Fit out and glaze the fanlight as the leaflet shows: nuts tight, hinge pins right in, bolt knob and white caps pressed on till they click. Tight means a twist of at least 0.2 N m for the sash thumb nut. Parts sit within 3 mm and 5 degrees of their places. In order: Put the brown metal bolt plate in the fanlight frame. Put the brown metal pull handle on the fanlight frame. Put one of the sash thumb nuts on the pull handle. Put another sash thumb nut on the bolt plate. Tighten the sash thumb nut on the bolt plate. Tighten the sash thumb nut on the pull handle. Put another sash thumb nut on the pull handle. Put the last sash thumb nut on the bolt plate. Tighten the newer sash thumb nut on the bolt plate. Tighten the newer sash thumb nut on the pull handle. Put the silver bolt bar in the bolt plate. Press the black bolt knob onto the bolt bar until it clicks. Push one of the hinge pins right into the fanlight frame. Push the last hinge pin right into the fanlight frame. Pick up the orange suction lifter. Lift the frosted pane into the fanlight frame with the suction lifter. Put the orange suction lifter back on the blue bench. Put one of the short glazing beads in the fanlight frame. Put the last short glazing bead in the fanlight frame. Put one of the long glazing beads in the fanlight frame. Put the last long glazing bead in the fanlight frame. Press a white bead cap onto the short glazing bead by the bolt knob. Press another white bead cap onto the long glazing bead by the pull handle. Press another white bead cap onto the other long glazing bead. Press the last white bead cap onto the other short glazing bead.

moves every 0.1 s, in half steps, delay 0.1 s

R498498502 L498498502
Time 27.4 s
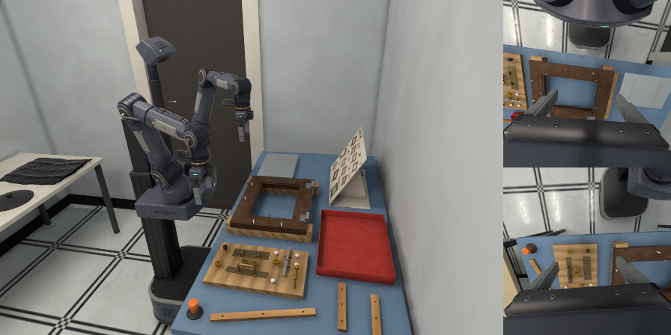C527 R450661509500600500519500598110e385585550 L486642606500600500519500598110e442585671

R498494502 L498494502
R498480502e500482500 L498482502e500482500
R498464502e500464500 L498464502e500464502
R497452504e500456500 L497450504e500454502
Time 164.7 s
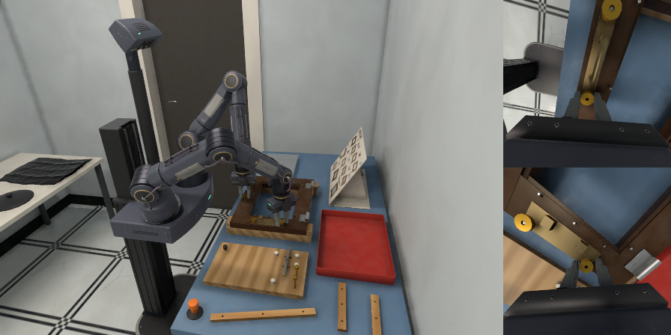C527 R523710526501600500575499566031e472604488 L483710581500600501596500471024e479582616

R498500500500386500500 L500500500500616500500
R498500498500402500486 L500500500502612500500
R498498500500480500500 L500500500502612500500
R498498500500564500500 L500500500500614500515
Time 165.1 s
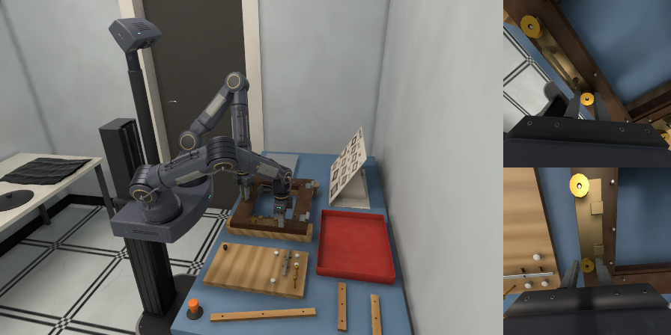C527 R523710526501600500512500599031e473608483 L483710581501600501543500410023e481584621

R498498502500606500500e498484524 L500500500500616500508
R498498500500614500500 L498500500502600500500
R498498502502614500500 L498500500500520500500
R498498502502616500506 L498500500500436500500
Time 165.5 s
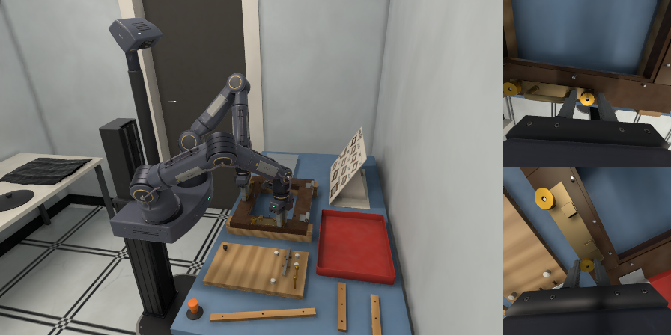C527 R522710526500600500577500564025e472603489 L483710581501600501472501404037e482586624

R500498502500612500500e497484530 L498498500500396500500
R500498502500598498500 L498498498498386500500
R500498502500522498500 L498498500498384500500
R498498500500436500500 L496500501500388500500e495490481
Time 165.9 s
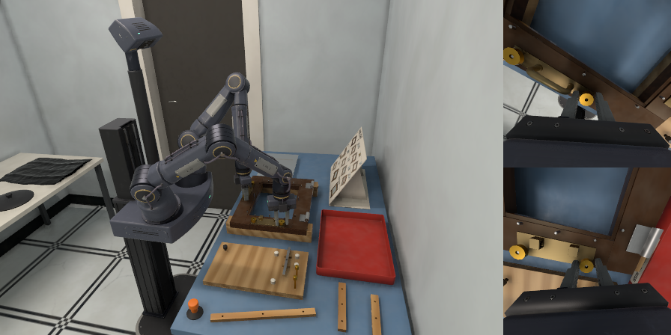C527 R523710526501600500600499498031e471601494 L483710581500600500545500411031e480583619

R496500497500396500500 L498498500500388498500
R498500498500386500500 L498498500500386498500
R498498500498386500500e505524466 L498498500500388500500
R498498500498386500500 L496500499500386500500
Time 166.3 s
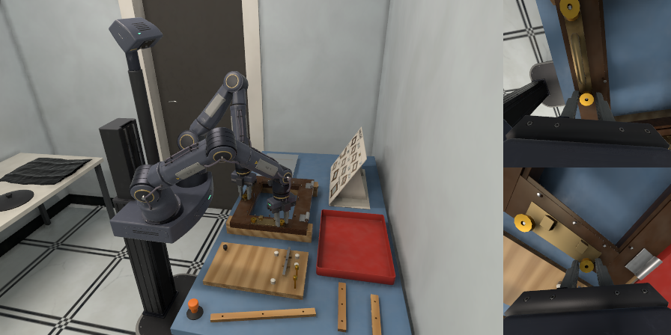C527 R523710526501600500575499566031e472605487 L483710581501600500597499474031e478581614

R498500500500388500500 L498500498500388500500
R498500500500396500500 L498500500500396500500
R498498500500432500500 L498498500498432500500e496496487
R498498500500474500500 L496498499500474500500
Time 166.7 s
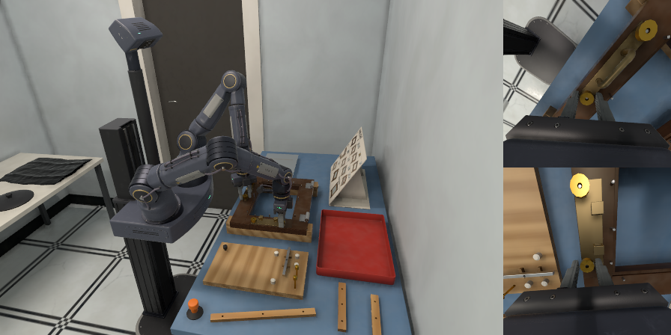C527 R523710526501600500507500600031e473608483 L483710581500600501587499549031e477578609

L498500502
hold
hold
hold
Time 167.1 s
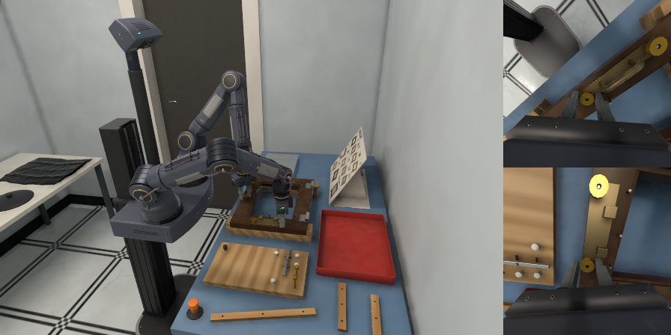C527 R523710526500600500502500600031e473608482 L483710581500600501585500553031e477579609

R498498500500548500487e501496508 L498498500500548500486
R498498500500594500500 L498498500500594500500
R498498502500612500500 L498500502500612500500
R498498500500614500500e498482526 L498500500500614500500
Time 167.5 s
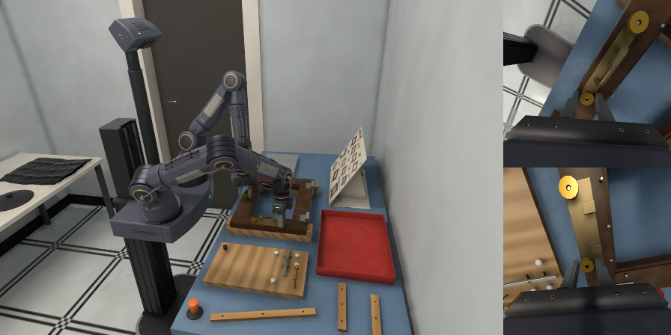C527 R522710526500600500553500585025e472605486 L483710581500600501600500502025e478580613

R498498502500614500500 L498500500500614500500
R498498502500614498506 L498500500500614500500
R500498502500616498500 L500500500500616500492
R500498502502600500500e498490524 L500500500500614500500
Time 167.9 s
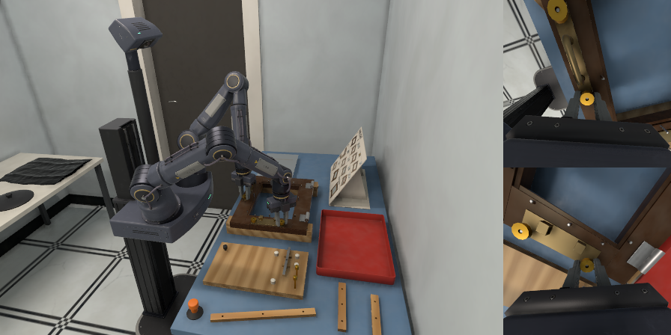C527 R522710526500600500598500518025e472601493 L483710581500600500569500427024e480583618

R500498502502522500500 L500500500502616500500
R498500498500436500500 L500500500502614500514
R498500498498394498500 L500500500500614500507
R498498500498386500500e505522466 L500500500500598500500
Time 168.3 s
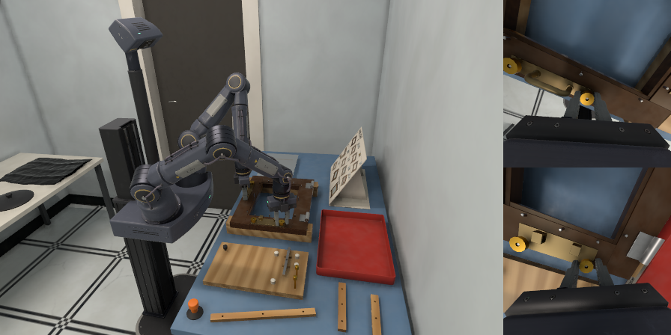C527 R523710526501600500592499539031e472602491 L483710581500600500492500400024e482586623

R498498500500384500500 L500500500500522500500
R498500498500388500500 L498500500500436500500e499498492
R496500499500386500500 L496498499500394498500
R496498499500402500487 L496498499500386498500
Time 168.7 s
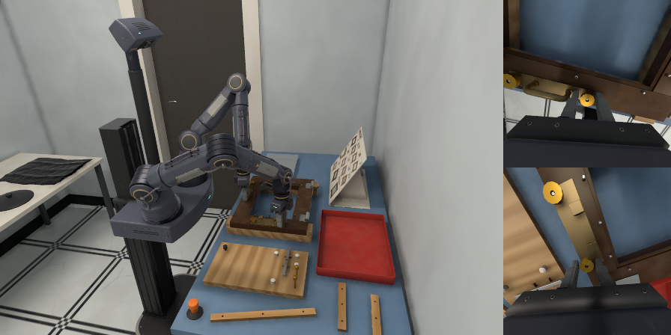C527 R523710526500600500533500595031e473607484 L483710581501600500514500401031e481585622

R498498500500478500500 L498498500500384500500
R498500500500564500500e500492514 L498500500498388500500
R500498502500604500500 L498500500500388498500
R498498500500612500500 L498498500500388500500
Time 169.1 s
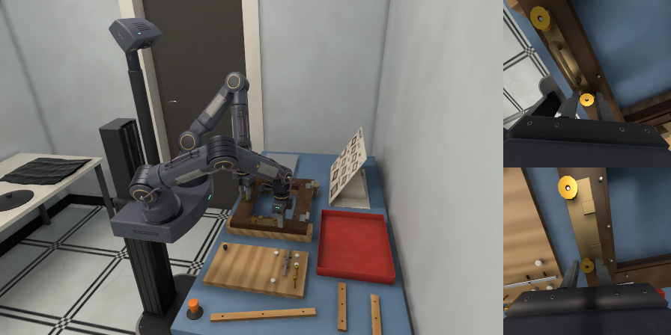C527 R522710526500600500553500585025e472606486 L483710581501600501583500444031e480582617

R498496500500614498500e498480528 L498498500500386500500
R500496500500614500507 L498500500498384500500e494490477
R500496502500614500500 L498500500500386498500
R500496502500602498500 L498498500500400500486
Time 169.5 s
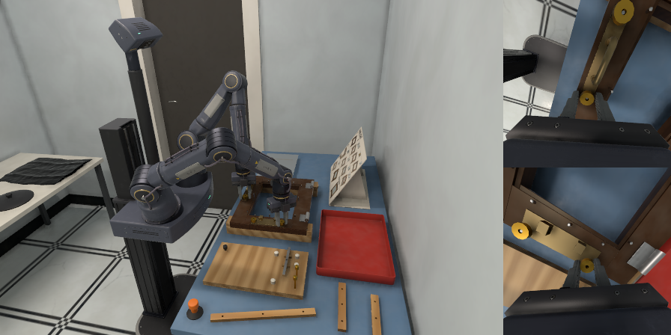C527 R522710526500600500599500517031e472602492 L483710581501600501597499525031e478580611

R498498500500520498500 L498498500500480500500
R498500498500436500500 L498500500500564500500
R498500498500394500500e506524462 L498500500500608500500
R498498500500386500500 L498500502500612500500
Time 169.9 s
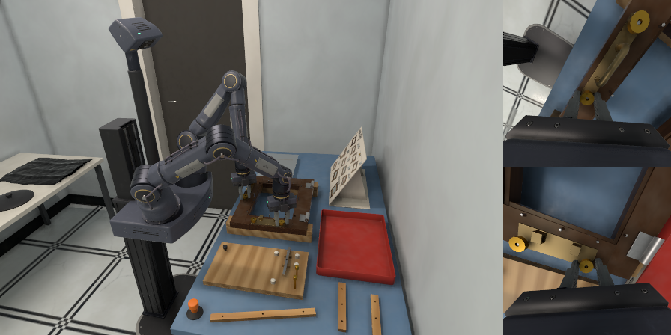C527 R523710526501600500592499540031e472603490 L483710581501600500600499501025e478580613

R496498499498386500500 L498500502502614500500
R498500500498386500500 L500500500502614500492
R498500500500388500500e505526470 L500500500500612500500
R498500500500402500486 L500500500500614500500
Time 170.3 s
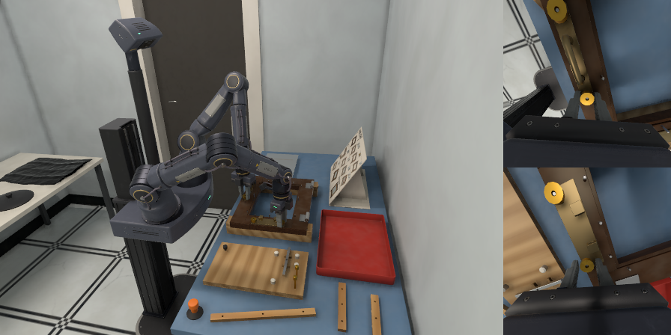C527 R523710526501600500532500595031e473607484 L483710581501600500569500427025e480583619

R498498500500480500500 L500500500502614500500
R498498502500562500500e502492514 L500500500502616500515
R498498502500604500500 L500500500500614500507
R498500498500612500500 L500500500500596500500e509516522
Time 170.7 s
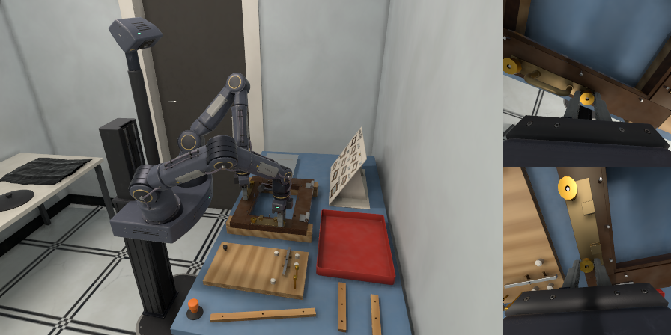C527 R522710526500600500553500585024e472606485 L483710581501600500491500400031e482586623

R500498500500616500500 L498500500500520500500
R500498500500614500508 L500498500500436500500
R500498500500614498500e498484528 L498498500500394500500
R500498500500598498500 L498500502500388500500
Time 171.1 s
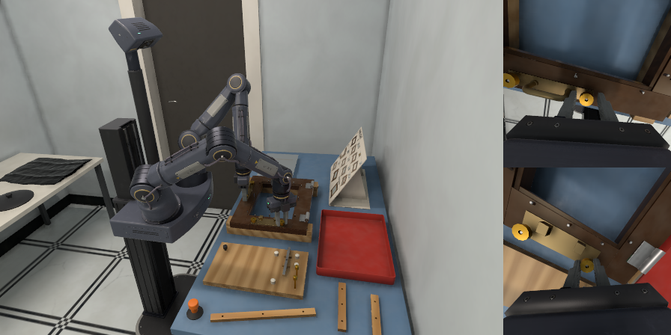C527 R523710526500600500599500517031e472602492 L484710580501600500515500401039e482585622

R498498500500520500500 L493500503500386500500
R496498501500438500500 L496498499500384498500
R498500498500394500500 L498498500500388500500
R498500498500386500500e506526464 L498498498498388500500
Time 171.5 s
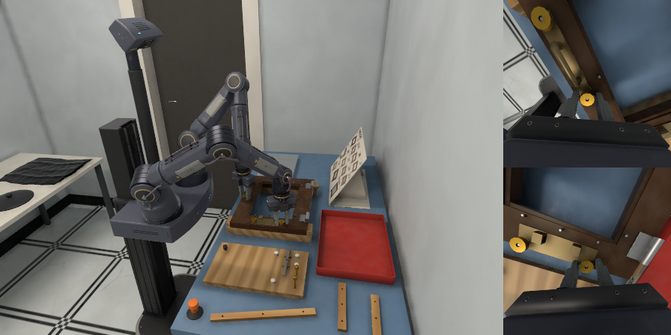C527 R522710526500600500592500540031e472603490 L483710581501600501583500445032e480582617

R498498500500386500500 L498498500500386500500
R498498500500386500500 L496500499500386500500
R498498500500386500500 L498500500500386498500e494490475
R498500500500394500500 L498500500500394498500
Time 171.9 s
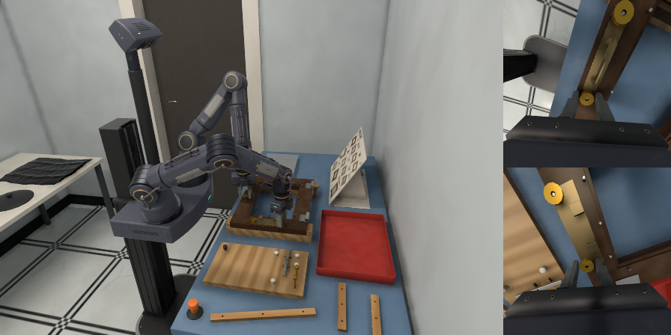C527 R523710526500600500532500595031e473607484 L483710581501600501597499525032e478580612

R498500500500432500500 L498498500500432500500
R498498500500474498500 L498498500500474500500
R498498502 L498500502500496500500
hold
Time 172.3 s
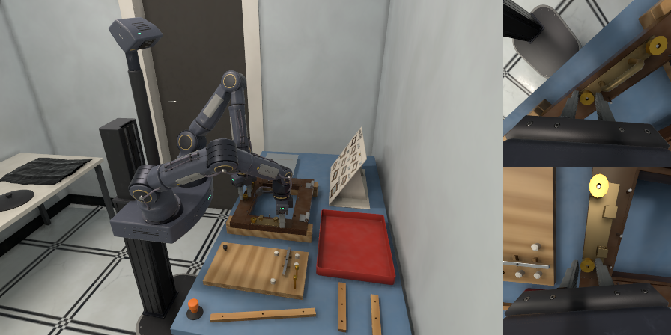C527 R523710526501600500502500600031e473609482 L483710581501600501585499553032e477579610

L498500500
hold
R498498500500524500486e502502502 L498498500500526500486
R498498500500568500500 L498498500500570500500
R498498500500602500500 L498500500500602500500
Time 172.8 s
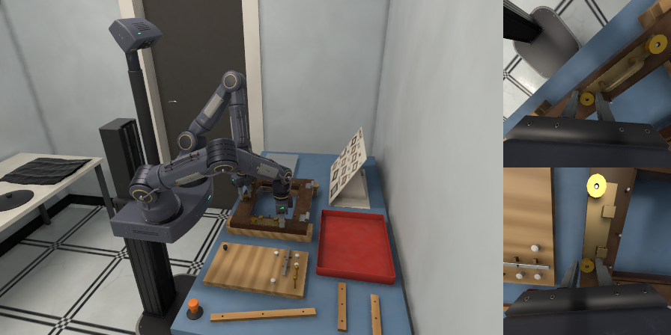C527 R522710526501600500516500599029e473608483 L483710581500600501591499540032e478580612

R498498500500614500500e500482526 L498500500500612500500
R498498500500616500500 L498498500500614500500
R498498500500614500492 L500498500500614500500
R500498502500614500514 L500498500502616500500
